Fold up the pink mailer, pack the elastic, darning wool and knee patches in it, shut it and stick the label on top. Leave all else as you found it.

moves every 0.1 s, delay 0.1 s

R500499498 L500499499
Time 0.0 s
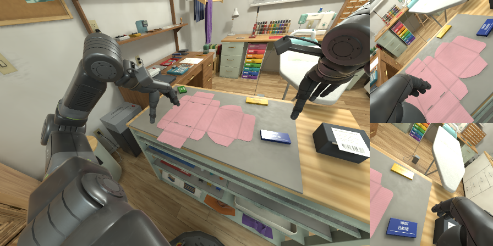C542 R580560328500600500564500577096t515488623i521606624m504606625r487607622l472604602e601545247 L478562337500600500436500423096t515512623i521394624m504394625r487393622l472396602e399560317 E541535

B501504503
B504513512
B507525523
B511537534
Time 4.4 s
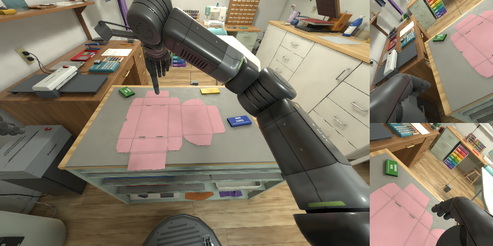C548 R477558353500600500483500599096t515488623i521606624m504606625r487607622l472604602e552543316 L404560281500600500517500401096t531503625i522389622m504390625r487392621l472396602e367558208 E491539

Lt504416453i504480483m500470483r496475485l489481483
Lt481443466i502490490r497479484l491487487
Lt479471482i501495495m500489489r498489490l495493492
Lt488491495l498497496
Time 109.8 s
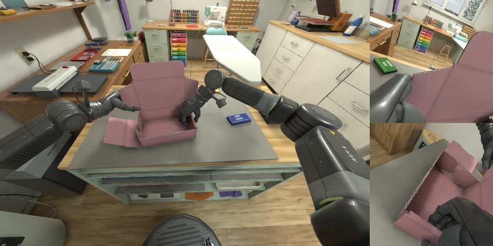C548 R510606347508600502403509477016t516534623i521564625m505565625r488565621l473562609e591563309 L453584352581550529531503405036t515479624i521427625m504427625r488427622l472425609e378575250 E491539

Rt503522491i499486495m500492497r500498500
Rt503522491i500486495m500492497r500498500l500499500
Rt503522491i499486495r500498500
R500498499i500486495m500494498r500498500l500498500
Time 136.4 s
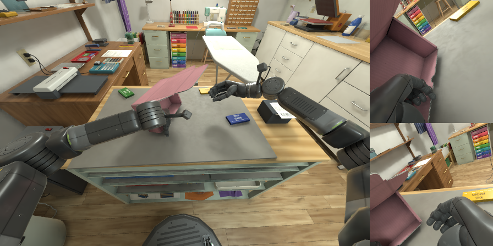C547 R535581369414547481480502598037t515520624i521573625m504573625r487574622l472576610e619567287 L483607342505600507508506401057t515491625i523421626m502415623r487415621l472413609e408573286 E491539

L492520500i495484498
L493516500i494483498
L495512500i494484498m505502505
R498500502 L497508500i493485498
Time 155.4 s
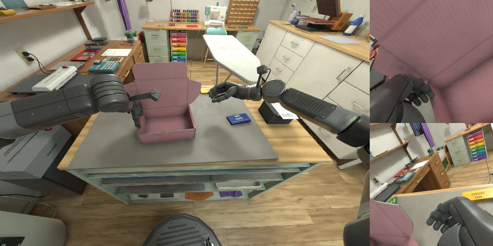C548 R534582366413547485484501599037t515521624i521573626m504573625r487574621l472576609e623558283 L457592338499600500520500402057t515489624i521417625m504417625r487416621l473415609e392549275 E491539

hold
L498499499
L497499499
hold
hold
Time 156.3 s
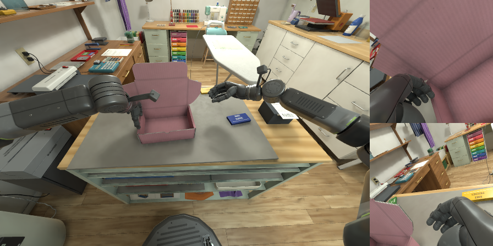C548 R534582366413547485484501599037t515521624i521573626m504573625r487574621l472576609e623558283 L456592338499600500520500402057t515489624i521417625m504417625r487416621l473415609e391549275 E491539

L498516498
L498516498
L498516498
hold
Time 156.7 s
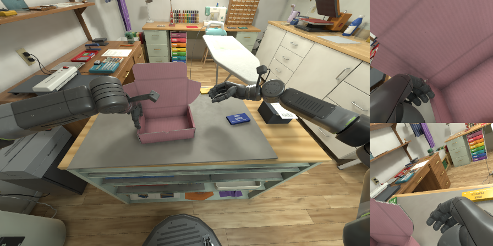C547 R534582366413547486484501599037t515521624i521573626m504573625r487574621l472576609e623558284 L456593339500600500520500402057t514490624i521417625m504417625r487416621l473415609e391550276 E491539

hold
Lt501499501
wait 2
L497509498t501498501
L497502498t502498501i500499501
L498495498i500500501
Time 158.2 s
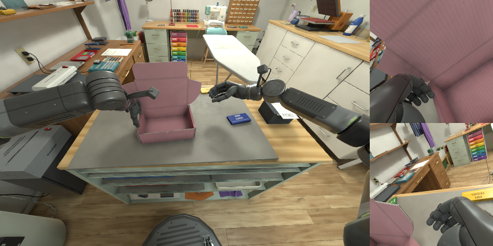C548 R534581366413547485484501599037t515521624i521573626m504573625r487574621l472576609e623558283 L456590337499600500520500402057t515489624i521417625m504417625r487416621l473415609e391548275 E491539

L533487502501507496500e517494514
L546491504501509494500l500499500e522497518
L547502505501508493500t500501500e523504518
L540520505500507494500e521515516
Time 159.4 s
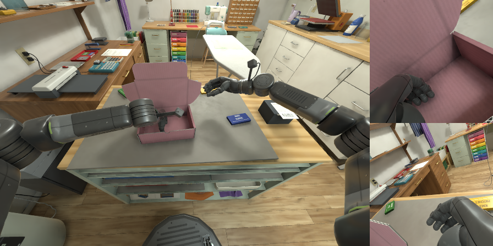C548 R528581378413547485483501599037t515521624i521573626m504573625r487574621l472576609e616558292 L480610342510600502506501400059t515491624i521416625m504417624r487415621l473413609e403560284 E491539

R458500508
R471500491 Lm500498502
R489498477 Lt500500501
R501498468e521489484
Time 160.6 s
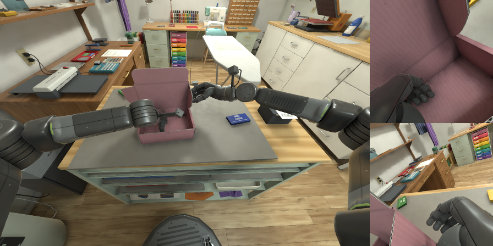C547 R509582365413547485484501599035t514522624i521573626m504572625r487573621l472575609e613552295 L480610343509600502506502400059t515491624i521416625m504417625r487415621l473413609e403561285 E491539

R470499497t502515497i500492498m501496499r500496500l500496500
R480499500t503526493i500487497m501493498e485483511
R490500502t503519495i500490498m500495498r500495500l500495500e493491505
Rt503514496i499489498m500494499r500494500l500494500 Lm500492502
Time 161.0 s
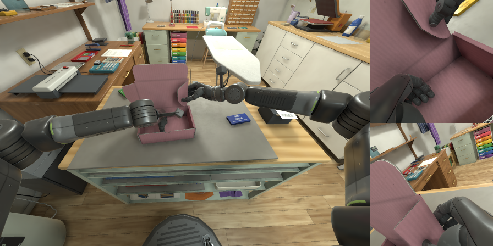C548 R501582364413547485484501599015t515536622i521565624m504567624r487569621l472571609e607545300 L480610343509600502506502400059t515491624i521416625m504417625r487415621l473413609e404560285 E491539

R498499502t501509497i499489497m500494498r500494500l500494500
R498499502t501509497i499489497m500494499r500495500 Lm500492503
R498499502t501511496i500490497m500494499r500496500l500496500
R499499502t501512496i500491498r500497500 Lm500491503
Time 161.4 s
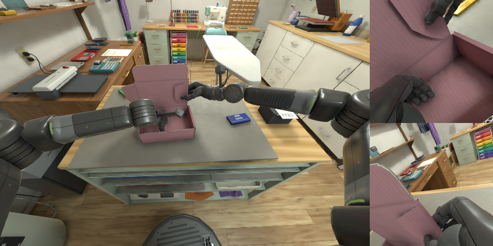C548 R500582364413547485484501599003t516541621i520559623m504561623r487563621l472565609e606545300 L480610342509600502506502400059t515491624i521416625m504417625r487415621l473413609e404560285 E491539

R499499502t501514494i500491497m500496499r500497500l500497500
R498499502t501516494i500489497m500495499r500496500l500497500
R498499502t501517493i500487496m500494499r501496499l500497500 Lm500490502
Rr501495498
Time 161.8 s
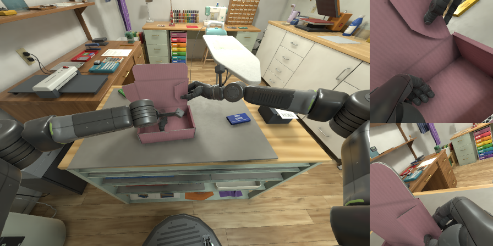C548 R500581365413547485484501599002t515542621i521558624m504559624r487560622l472561609e606546301 L480610343509600503506502400059t515490624i521416625m504417625r487415621l473413609e403560285 E491539

Rt501520491i499486495m501494498r501495498
R498500500t501522490i499485494m501493497l500497500 Lm500489502
Rt501521490r500497499
Rt500517493i499488496m500494498
Rt500513495i499491497m500496499
Rt499510497i499493498r500498499 Lm500489502
Rt499507498i500495498m500498499
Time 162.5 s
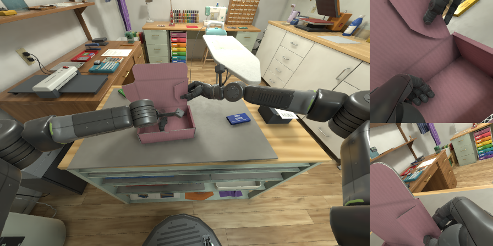C548 R500581366413547485484501599002t515541622i520557625m504558625r487559621l473557609e606546301 L480610342509600503506502400058t515490624i521416625m504417625r487415621l473413609e403560285 E491539

R500500498t500503499i500498499m500499499r500499500 Lm501488502
R502500497t500500499i501500500m500500499r500501500
R507500498t500500499i500501500m500501500l500501500
R511500500 Lt499501500
R514500501t500501500r500500499l500502500 Lm500487502
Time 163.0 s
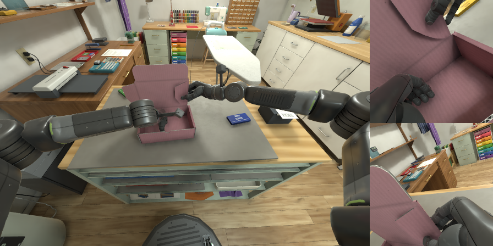C548 R501581365413547485483501599006t515538623i521559625m504560625r487561622l473557609e607547300 L480610342509600503506502400058t516490624i521416625m505417625r487415621l473413609e404560285 E491539

R514500501t500499499i500502499m500502499r500502499l500504500
R514500501t500492500i500507499m500507499r501506499l501509500
R513500501t501494501i500504500m500504500r500504500l500507500 Lm500487502
R517500502t501488501i500509500m500508500r500507501l500510500 Lt499502501
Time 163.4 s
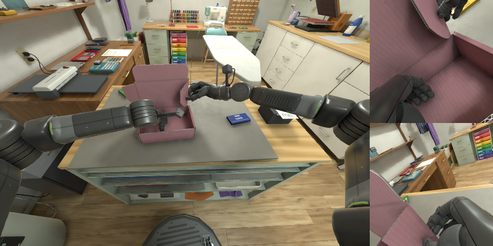C548 R506581365413547485483501599013t515535622i521563624m504564625r487563621l473562609e611550297 L480610342509600503506502400058t515490624i521416625m504416625r487415621l473413609e404561285 E491539

R521500503t500493502i500504501m500503501 Lm500487502
R525500504t500491501i500506501m500506501r500507500l500509500
R526499503
R534499502m500503500
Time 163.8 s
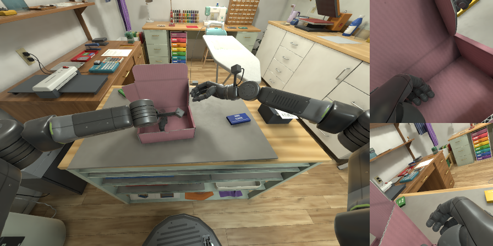C548 R515581366413547485484501599031t515524624i521570625m504570625r487570622l473572609e615554294 L480609342509600502506502400059t515490625i521416625m504414625r487415621l473413609e404560285 E491539

R541499501 Lt500498499i500502500m500498500
R531499500 Lt501490499i500506500m500504500
R513499500 Lt501481497i500511499m500508499
L498511498t501480498i500509500m500509500
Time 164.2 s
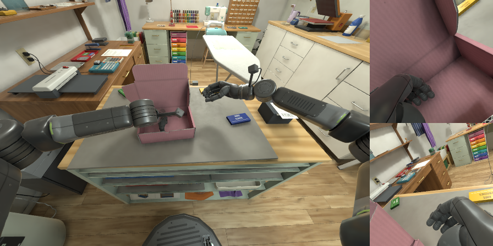C548 R527581367413547485484501599036t515521624i521572626m504573625r487573621l473576609e621558287 L480609342509600502506502400060t515490625i521417625m504413625r487415621l473413609e403560285 E491539

Lt501486499i500502500m500507500
Lt500497500i500496501m500505501
Lt500505501i500494501m500503501
Lt500507501i500495500m500501501
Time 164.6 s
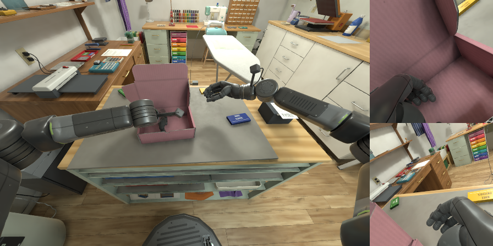C548 R529581367413547485484501599036t515521624i521572626m504573625r487573621l473576609e621558287 L480610343509600503506502400041t515477623i521424625m504416624r487415621l473413609e403561284 E491539

R499500500 Lt500509501i500496500
Lt500510501
Li500498500m500500501
Lt500510501i500498500
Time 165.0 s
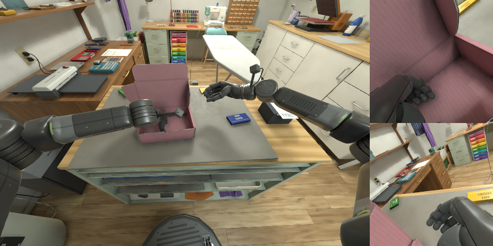C548 R529582367413547485484501599036t515521624i521572626m504573625r487573621l473576609e621558287 L480610343509600503506502400045t515478623i521419625m504417624r487415621l473413609e403561284 E491539

Lt500511501m500499501
hold
R499498492501500496500e503490497 L498498495
R498495478503499489500e508479491 L497475494
R498491466504498484500e511472486 L494453493
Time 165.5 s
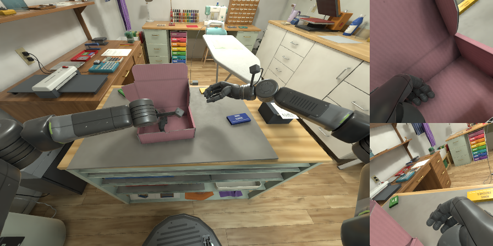C548 R529582365415550485483501599036t515521624i521572626m504573625r487573621l473576609e621557286 L480609342509600501506500400054t515485624i521417625m504416625r487415621l473413609e403560284 E491539

R499491461504498481500 L491438491t500504500i500499500
R499494461504498481500 L479446488500500496500t500495500i500505500m500505500r500506500l500505500
R498497462504498480500 L462459488501500491500m500511500r500511500l500511500e461488470
R494499463504498480500 L447474490502499485500t500495500m500506500r500506500e448501454
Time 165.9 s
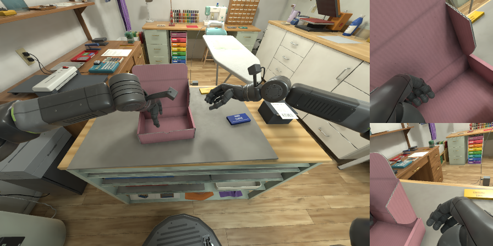C548 R529580352428568487481499598037t515521624i521572626m504573625r487573621l473576609e625547280 L476590339511599501506501400057t515489624i521417625m504417625r487416621l473414609e399551282 E491539

R489499465504498480500 L441485492502499481500t500496500i500505500m500505500r500505500l500504500e446511444
R480499467504497481500 L444493496502499479500t500497500i500505500m500502500r500502500l500501500e455516443
R470499470504497481500 L451498501502499479500t500496500r500503500e465516448
R460499474504498482500 L458499505503498479500
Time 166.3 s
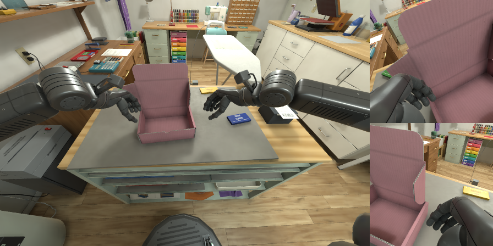C548 R525580337451587490478499598037t515521624i521572626m504573625r487573621l473576609e626542280 L454583336537593505508502400042t515482624i521425625m504426625r487425621l473423609e380553262 E491539

R452500478504498482500 L462500508503498479500t501486497i500508498m500504499
R446500481503498483500t500495500i500505500m500504500r500505500l499504500e442468547 L466500510503498479500t500498500i500502500m500501500
R443500485503498484500t500490500i500511500m500510500r500510500l500507500e432466544 L469500511503498479500t499501500i500499500
R443501492503499486500t500489500i500511500m500510500r500510500l500510500e425472538 L472501511503498479500
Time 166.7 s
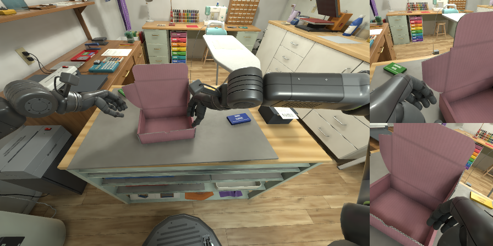C548 R510581330471595493475499597038t515520624i521573626m504574625r487574621l473576609e609532295 L442582339558581509510503401029t516473623i521431624m504428625r487426621l473423609e372558246 E491539

R444502500503499487500m500507500r500507500e425480531 L474502512503498479500
R453505515502499490500e436489522 L476502514503498479500m500499500
R468508532502499494500l500501500e457500515 L478501515503498479500
R486520538e479514511 L483501522502499484500e503512499
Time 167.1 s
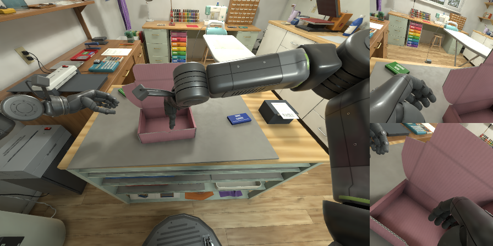C548 R490582330488599497474500597059t515510624i521584626m504584625r487584621l473586609e581522307 L432582344579560514514504401037t515479624i521427625m504427625r487426621l473423609e371563240 E491539

R498536530e492524510 L492499536501499491500e514515529
R504550517e496530510 L502497547
R506554509e500530508 L511497551
R506549503e498529507 L522497543
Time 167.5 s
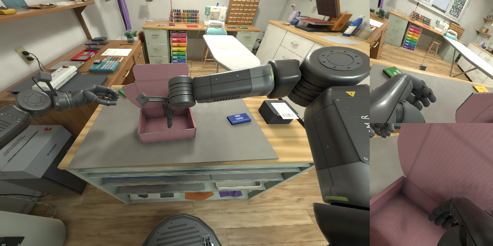C548 R486594342491600497474500597059t515509624i521584626m504584625r487585621l473586609e575530312 L428582357587547516516504401037t515479624i521427625m504426625r487426621l473423609e376569249 E491539

R504539499e498523505 L535497531
R502525498 L535498517
R501509498 L522497507
Rm500502501
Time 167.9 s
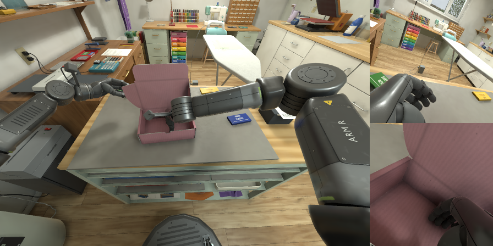C548 R486610343490599499474499597059t515509624i521584626m504583624r487585621l473586609e574539313 L439581371587547516516504401037t515479624i521427625m504426625r487426621l473423609e384570263 E491539

R501507498
hold
Rm500502501
hold
hold
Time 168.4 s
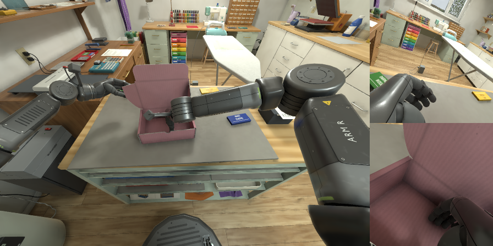C548 R486610343490599499474499597059t515509624i521584626m504583624r487585621l473586609e574539314 L439582372587548516516504401037t515479624i521427625m504426625r487426621l473423609e385570264 E491539

Rm501503502 L502499500
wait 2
Rm500504502
L501498499
Rm500505502 L501498498
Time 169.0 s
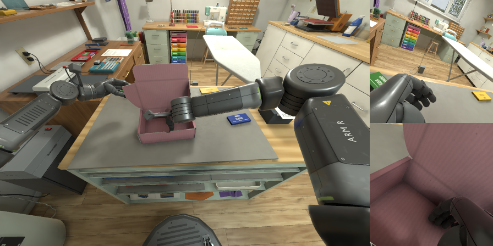C548 R486610344490599499474499597059t515509624i521584626m504583625r487585621l473586609e574539314 L440582372587548516516504401037t515479624i521427625m504426625r487426621l473423609e385570264 E491539

L504499490
L506500480
Rm501506502 L507501474
L507500473
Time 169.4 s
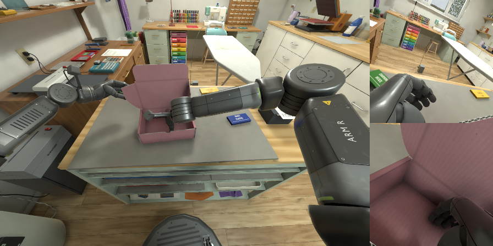C548 R486610343490599499474498597059t515509624i521584626m504583625r487585621l473586609e574539314 L441582367586548516516504401037t514479624i521427625m504426625r487426621l473423609e382569261 E491539

L508500473t501501501
Rm501507503 L508500474t501502501
L509500478
L512500482t501505500e493493490
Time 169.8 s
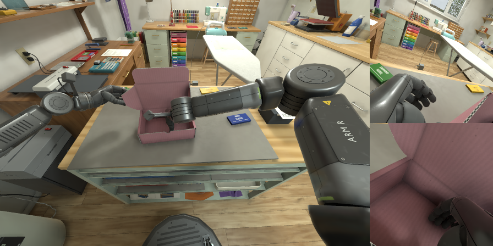C548 R486610343490600499474498597059t515509624i521584626m504583625r487585621l473586609e574539314 L443582358586548516516504401035t514476624i521427625m504426625r487426621l473423609e377568254 E491539

Rt501500500 L516500488t501507501
Rm500508502 L521499494i500501500m500501500r500501500l500502500
L526499500
Rm500509502 L530499504t501503501i500502500m500502500r500502500
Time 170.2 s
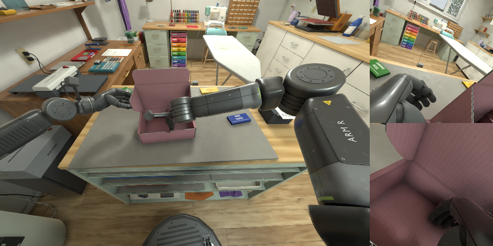C548 R487609344490600500474498597059t515509624i521584626m504583625r487585621l473586609e574539314 L450582354586548516516504401035t514477624i521427625m504427625r487427621l473424609e376566252 E491539

L532499506t501497500i500501500m500501500r500502500l500502500
Rm501509502 L529499506t502486497i500505499m500502499r500504500l500504500
L519499505t503473492i499512497m500506498
Rm501510502 L509499504t503476492i499512497r500504500l500504500
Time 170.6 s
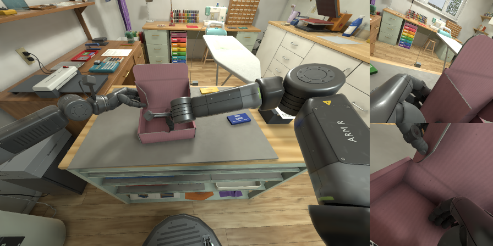C548 R486610344490600500474498597059t515509624i521584626m504583625r487585621l473586609e574539314 L460582356587548516516504401027t514472623i521430625m504429624r487430621l473428609e379565258 E491539

Rt501500501 L502499503t502484495i500512497m500506499r500504499
L501499502i500512497m500506499l499504500
Rm501511502 L501499502t500493498i500512497m500507499r500503499l499504500
L501499502t500491497i500511497m500506499l500504500
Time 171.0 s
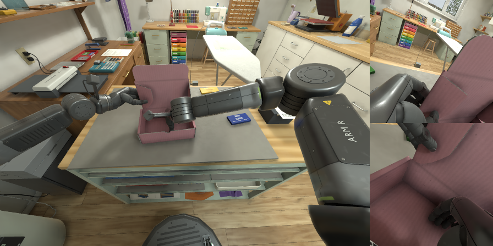C548 R486609343490600499474498597058t515510625i521584626m504583625r487585621l473586609e574539314 L461582357587548516516504401006t516458620i521438623m504436623r487434621l472432609e380565260 E491539

Rt501499500 L501499502t500489496i500510497m500505499l500504500
L500499502t500487495i500510497m500504499r500501500
Rm500511501 Lt500486495m500504499r500501500l500503500
L501499502i499511497m501505499
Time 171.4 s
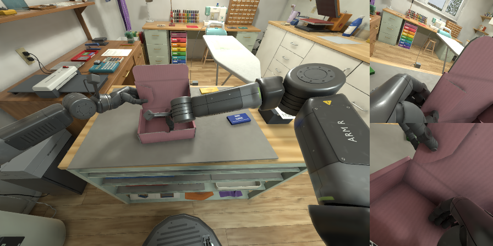C548 R486609343490600499474498597058t515510625i521584626m504583625r487585621l473586609e574539314 L461582358587548516516504401002t516457620i521441623m504439623r488435620l472436609e380566260 E491539

Rt501498499m500511501 Lt500486494i499512496m501506498r500501500l500502500
L501499501t500484493i499514496m501507498r500501500l500502500
Lt501481491i500515494r500502500
Lt501479490i500517494m500508497l500502500
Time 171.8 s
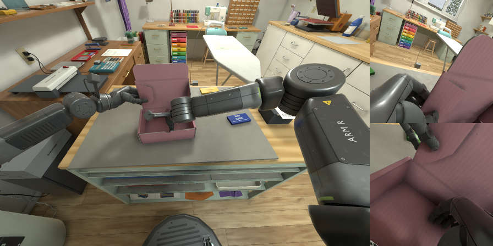C548 R486610343490600499474498597061t515509624i521584626m504587625r487585621l473586609e574539314 L461582358587547516516504401001t516457621i520441624m505440623r488437620l472439609e381566260 E491539

Rm500507502 Lt501477489i500517493m500508497r500502500l500502500
Rm500505502 Lt501476488i500518493m500509496r500502500
Rm501503502 Lt500478489i500517493
Rm501502502 Lt500485493i499513495m500506497l500501500
Rt501500501m501502502 L500499498t500495498i499504498m500502499r500499500l500499500e498496498
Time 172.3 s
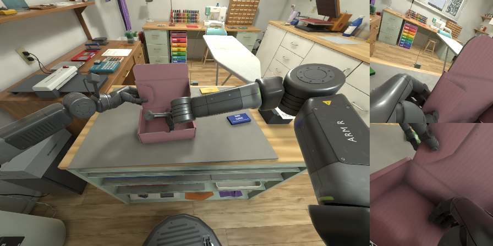C548 R486610344490600500474498597062t515509624i521584626m504589625r487585621l473586609e574539314 L461582358587547516516504401001t516457621i522441624m504441624r488439620l473441609e381566260 E491539

Rm501501502 L498499496t499500500i499500500m500499500l500499500
Rt501502501m500502501 L494500495t500501500i500499500m500499500r500498500l500498500
Rt500508500i500497500m500499500 L490500496t500499500i499500500r500499500l500499500
Rt500515499i500494500m500496500 L487499496t500499499i499501499r500499500l500499500
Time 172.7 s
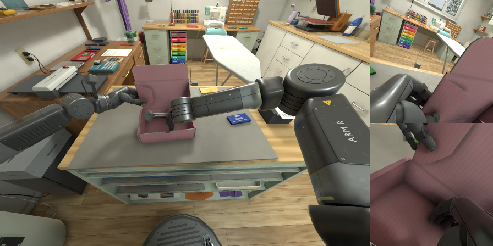C548 R486610344490599500474498597062t515509625i521584626m504589626r487585621l473586609e574539314 L459582357587547516516504401007t516460622i521438625m504438624r487437621l473440609e379565259 E491539

Rt501522497i500490499m500493499 L486499496t500500499i499499499m500499499r500497500l500497500
L487499496t500508500i500495500m500495500r500493500l500492500
Rt501508499i500498500m500491500 L487499496t500509501i500496500m500496500r500496500l500493500
Rt500494501i500503500m500494501 L484499495t500515502i500491501m500492501r500494501l500491500
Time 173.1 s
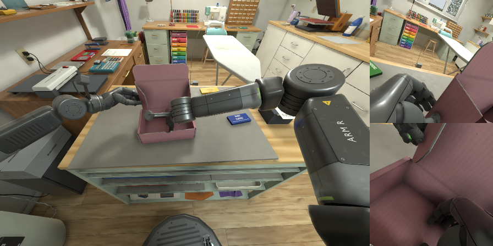C548 R486610344490599500474498597037t516529622i521574625m504587624r487585621l473586609e574539314 L454582355587547516516504401014t516464622i520435625m504435624r487433621l473434609e378565256 E491539

Rt499482502i500509500r500499500l500499500 L480499494t500509502i500496501m500497501r500498501l500496500
Rt499480502i500508500m500496502r501500500l499500500 L477499494t500509501i500494500m500495500r500494501l500493500
Rt499479501i500506500l500501500 L474499494i501498500m500497500r500497500
Rt499481500m500495501r500501500l500501500 L466499491
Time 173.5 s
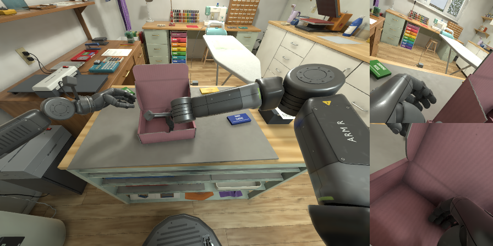C548 R486610344490599500474497597049t516520624i521582625m504586625r487584621l473586609e574539314 L447582354586548516516504401031t515475624i520429625m504430625r487429622l473428609e376566251 E491539

Rt499484500 L460499488
Rt499489499 L470499490
Rt500494500m500494501 Lt500501500
Rt500498500
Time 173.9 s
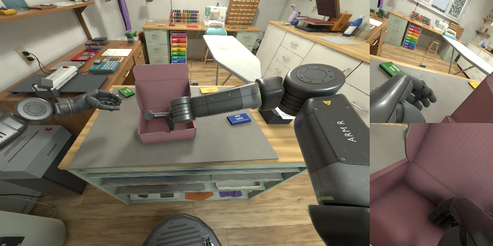C548 R486610344490599500474497597069t514501624i521584625m504587625r487585621l473587609e574539314 L433582350587547516516504401036t515478624i521427625m504427625r487427621l473424609e373568243 E491539

Rt500502500
Rt500504500m500493500
R502495496t500506500
R501474495t500507500m500492500
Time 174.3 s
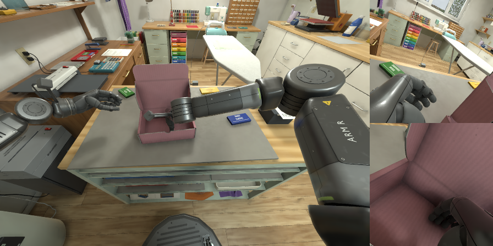C548 R486610344490599500474497596068t515501624i521584625m504586625r487585621l473587609e574539314 L433582350587548516516504401037t515479624i521427625m504427625r487427621l473424609e373568243 E491539

R500453494t500506500m500495500e505472493
R501441492m500502500e504467491
R505445484m500505500e507469490
R510455474499500499500e512474489 Le499498501
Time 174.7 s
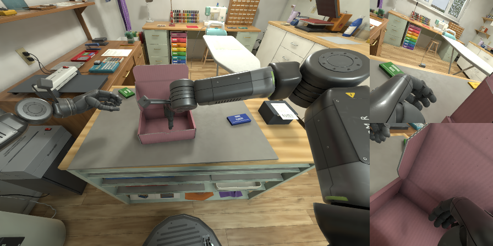C548 R486593341490599498474499597059t515508624i521584625m504580625r487585621l473587609e576531312 L433582350587547516516504401037t515479624i521427625m504427625r487427621l473424609e373568243 E491539

R522467470500500498500e521480487
R537479473e534486483
R549489482500500498500
R555496495
